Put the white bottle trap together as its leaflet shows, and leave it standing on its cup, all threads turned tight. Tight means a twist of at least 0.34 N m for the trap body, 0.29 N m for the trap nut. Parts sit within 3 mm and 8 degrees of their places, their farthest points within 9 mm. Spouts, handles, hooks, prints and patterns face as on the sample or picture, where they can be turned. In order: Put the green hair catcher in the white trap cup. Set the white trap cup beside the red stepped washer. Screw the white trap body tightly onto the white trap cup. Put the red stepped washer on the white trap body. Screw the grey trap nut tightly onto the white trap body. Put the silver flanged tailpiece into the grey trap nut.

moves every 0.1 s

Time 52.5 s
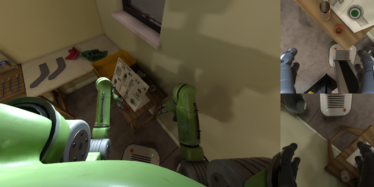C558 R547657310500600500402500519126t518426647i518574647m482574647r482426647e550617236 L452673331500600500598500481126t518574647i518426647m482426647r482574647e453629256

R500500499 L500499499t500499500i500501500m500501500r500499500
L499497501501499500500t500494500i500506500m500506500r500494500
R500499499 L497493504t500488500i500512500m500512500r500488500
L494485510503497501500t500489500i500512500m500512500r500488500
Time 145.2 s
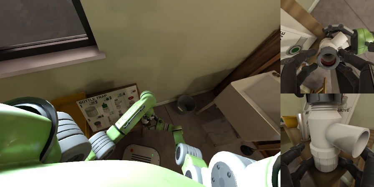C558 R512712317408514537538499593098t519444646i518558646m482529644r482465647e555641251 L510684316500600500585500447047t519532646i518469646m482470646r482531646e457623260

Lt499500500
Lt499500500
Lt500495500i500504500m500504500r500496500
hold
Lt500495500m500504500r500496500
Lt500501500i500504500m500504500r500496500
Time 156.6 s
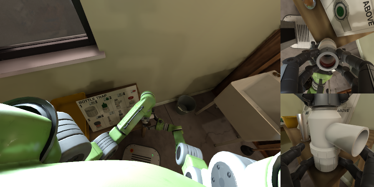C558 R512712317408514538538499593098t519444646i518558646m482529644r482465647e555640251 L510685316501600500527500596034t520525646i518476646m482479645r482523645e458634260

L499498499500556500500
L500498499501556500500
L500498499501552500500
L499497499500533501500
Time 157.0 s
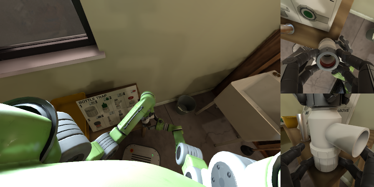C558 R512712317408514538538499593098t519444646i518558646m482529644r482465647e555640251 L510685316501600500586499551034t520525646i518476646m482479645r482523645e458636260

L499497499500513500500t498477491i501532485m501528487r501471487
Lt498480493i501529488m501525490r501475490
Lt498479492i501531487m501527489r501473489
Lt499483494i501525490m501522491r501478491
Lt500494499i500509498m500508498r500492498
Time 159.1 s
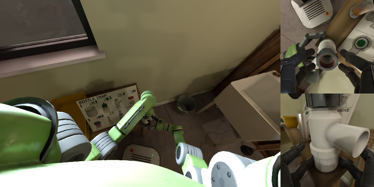C558 R512712317408514537538499593098t519444646i518558646m482529644r482465647e555640252 L510684316500600500415500553054t518535646i518465647m482465646r482535647e458630260

L500499499500443500500
L500499499501444500500
L499500499501444500500
L499500499500443500500
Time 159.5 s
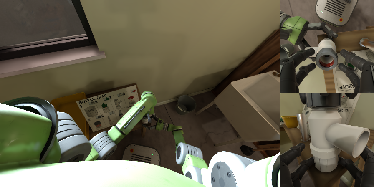C558 R512712317408514537538499593098t519444646i518558646m482529644r482465647e555640252 L510684316499600500403499474054t518535646i518465647m482465646r482535647e458627260

L499500499500443499500e500495500
L500499499500444499500
L500499499500444500500
L500499499500443500500
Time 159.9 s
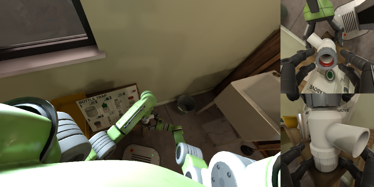C558 R512712317408514537538499593098t519444646i518558646m482529644r482465647e555640252 L510684316500600500444500417054t518535646i518465647m482465646r482535647e458624260

L499500499501443500500
L500500499501443500500e499495499
L500500499500444500500
L500499499500444500500
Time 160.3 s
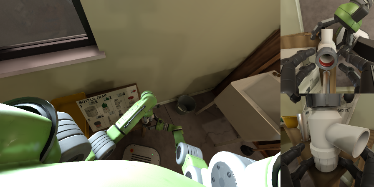C558 R512712317408514537538499593098t519444646i518558646m482529644r482465647e555640252 L510684316499600500532500405054t518535646i518465647m482465646r482535647e458621260

L499499499501443500500
L500499499501443500500
L499500499500447500500
L499500499500466499500
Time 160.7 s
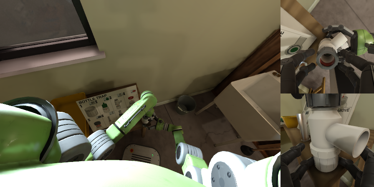C558 R512712317408514537538499593098t519444646i518558646m482529644r482465647e555640252 L510684316499600500589500455054t518535646i518465647m482465646r482535647e458617260

hold
hold
hold
Lt500495500i500506500m500505501r500494500
L501499500t500489500i500511500m500511501r500489500
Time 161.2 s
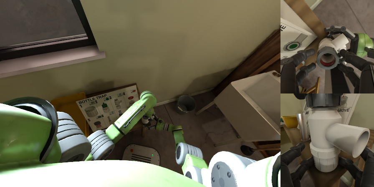C558 R512712317408514537538499593098t519444646i518558646m482529644r482465647e555640252 L510684316500600500591500459049t518533647i518467647m482467647r482532647e458617260

L501500500t500495499i500507499m500507499r500493498
L500500499500502500500t500484496i500524493m500523493r500476493
L500500499500505500500t500497500i500501500m500503500r500499500e500504500
Re499500498 L500499499501511500500t500491498i500514496m500513497r500487497e500505500
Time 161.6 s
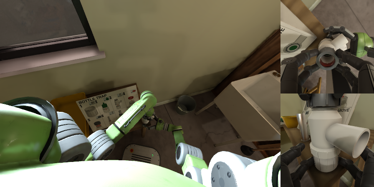C558 R512711317408514537538499593098t519444646i518558646m482529644r482465647e555640251 L510684316500600500589500454037t519526646i518473646m482476646r482525646e458617260

L500499499501528500500t500478492i500533487m500530488r500469487
L499500499500545501500t500468484i500546474m500544475r500456475
L499500499500554501500t499471487i500541478m500539479r500460479
L500500499500556500500t499476490i500536483m500534483r500465483
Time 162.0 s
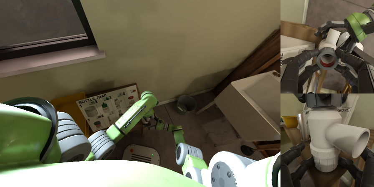C558 R512711317408514537538499593098t519444646i518558646m482529644r482465647e555640251 L510684316500600501544501410032t520523645i518476646m482478645r482523645e458620260

L500499499500556500500t499479492i500533486m500531486r500468486
L500499499500556500500t499480492i500531487m500529487r500471487
L500500499500556500500t499481493i500529488m500527488r500472488
L499500499500556500500t499482493i500528488m500526489r500473489
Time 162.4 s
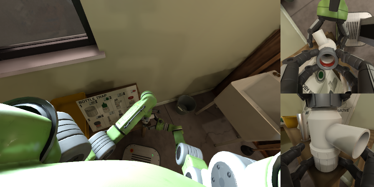C558 R512711317408514537538499593098t519444646i518558646m482529644r482465647e555640251 L510684316500600501465501406032t520524645i518475646m482478646r482523645e458622260

L499500499500556501500t499483494i500528489
L500500499500556501500m500525490r500474490
L500500498499556500500i501527489
L499500498499556500500
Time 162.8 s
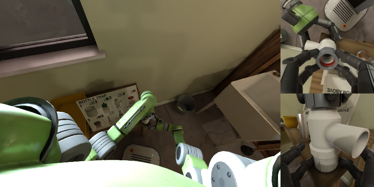C558 R512711317408514537538499593098t519444646i518558646m482529644r482465647e555640251 L510684316500600500408500461033t520524645i518475646m482478646r482523646e458625260

L499500499500557500500
L500500499500557500500
L499500499500556501500i501526490m501524490r501475490
L499500499500556501500
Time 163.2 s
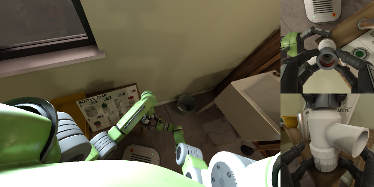C558 R512711317408514537538499593098t519444646i518558646m482529644r482465647e555640251 L510684317500600500408500540033t520524645i518475646m482478646r482523646e458628260

L499500498500556500500
L500500498500556500500
L499500499500556500500t498484494i501526490m501523491r501475490
L499500499500557500500
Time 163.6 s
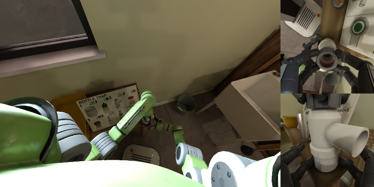C558 R512711317408514537538499593098t519444646i518558646m482529644r482465647e555640251 L510684316500600500466500594033t519524646i518475646m482478646r482523646e458630260

L499500499500556500500i501526490m501524491r501475490
L499500499500556501500t499482494i501527489m501525490r501474490
L500500499500556500500t499481493i501528488m501526489r501473488
L500500499500556500500i501529488m501526489r501472488
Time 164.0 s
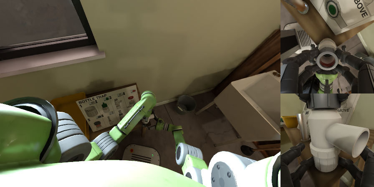C558 R512711317408514537538499593098t519444646i518558646m482529644r482465647e555640251 L510684316500600500545500589033t519524646i518476646m482478646r482523646e458633261

L499500499500556500500i501528488m501526489r501473488
L499500499500553500500i501528489m501526489r501473489
L499500499500534500500i501528489m501526489r501473489
Li501528489m501526489r501473489
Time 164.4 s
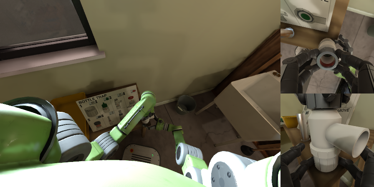C558 R512711317408514537538499593098t519444646i518558646m482529644r482465647e555640251 L510684316500600500588500548033t519524646i518476646m482478646r482523646e459635261

L500500499500502500500i501528489m501526489r501473489
Li501528489m501525490r501473489
Lt499482493i501528489m501525489r501473489
Lt499486496i501521493m501520493r501479493
Lt500495499i500508498m500507498r500493498
L499500499500499500500t500501500i500499500m500499500r500501500
L499500499t500501500i500499500m500499500r500501500
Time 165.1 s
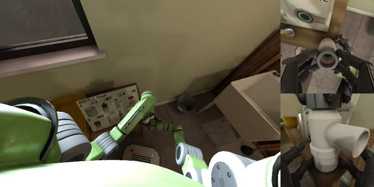C558 R512711317408514537538499593098t519444646i518558646m482529644r482465647e555640251 L510684316500600500588500548036t519526646i518474646m482476646r482525646e459635261

L499500499500499500500t500502500i500499500m500499500r500501500
L499500499500498500500t500502500i500498500m500498500r500501500
L499499499500494500500t500506500i500495500m500493500r500506500
L499499500500477500500t499509500i500491500m500488500r500510500
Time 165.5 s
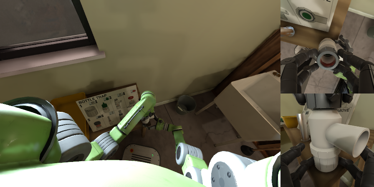C558 R512711317408514537538499593098t519444646i518558646m482529644r482465647e555640251 L510684316500600500584500555045t519531646i518470646m482472646r482529646e458635261

L499500500501459500500t499508500i500493500m500491500r500511500
L500499499501449500500t499503500i500496500r500506500
L500500498500447500500r500501500
L500499499500446499500t500499501m500500501
